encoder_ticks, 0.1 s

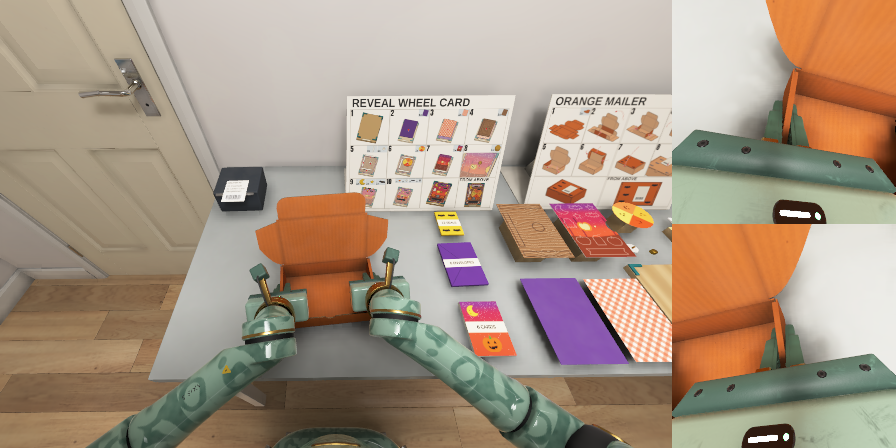R joints 16 19 -51 110 7 -82 74, 454 -77 21, 72 7 -69, 11 -99 1, 6. L joints 9 19 -48 115 0 -90 87, 425 118 21, 72 9 -69, 12 -99 1, 7. Torso joints 312. Base. Head 0 51. Camera 150 -1 593, 63 0 -78, 0 -100 0
2227,2260,1473,3300,2122,1115,2895,6,2149,2265,1502,3352,2053,1020,3042,7,312,0,0,2048,2049,2628

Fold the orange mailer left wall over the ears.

2225,2262,1474,3305,2119,1115,2896,4,2146,2264,1500,3353,2040,1024,3044,4,311,0,0,2048,2049,2628
